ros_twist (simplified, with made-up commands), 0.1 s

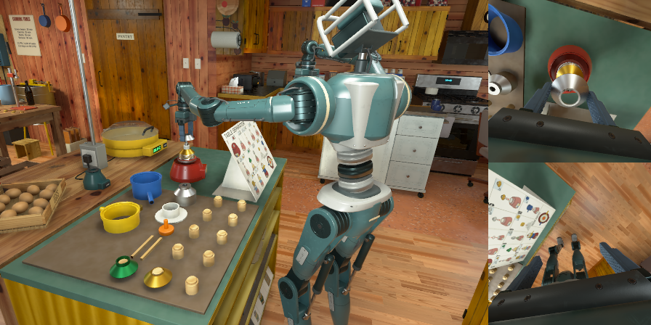R 395 -131 376, 0 0 -100, 0 -100 0, 110. L 596 380 195, 0 0 -100, 64 -77 0, 67. Base. Camera -599 882 566, 77 -53 -36, -56 -83 3

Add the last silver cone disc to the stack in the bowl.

right_twist: {linear: {x: 0.000, y: 0.000, z: 0.000}, angular: {x: 0.00, y: 0.00, z: 0.00}}
right_gripper: {position: 0.110}
left_twist: {linear: {x: 0.001, y: 0.008, z: -0.087}, angular: {x: 0.00, y: 0.00, z: 0.00}}
left_gripper: {position: 0.058}
cmd_vel: {linear: {x: 0.000, y: 0.000}, angular: {z: 0.00}}
